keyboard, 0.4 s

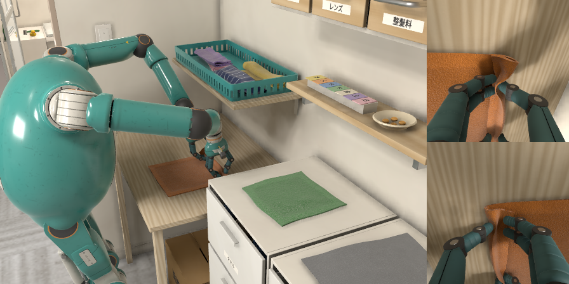R 10 841 1478, 16 98 10, -91 18 -38, 16, tips 0 -17 145, 12 17 146, -12 16 146. L -53 842 1620, 32 94 10, 86 -34 37, 3, tips 0 9 143, 12 -10 145, -12 -11 145. Base. Camera 868, -1 43 90, 100 3 0

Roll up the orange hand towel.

R> a2 i2 l5 x16 thumb 0 16 -7 index 0 -12 -5 middle 0 -12 -5 L> x3
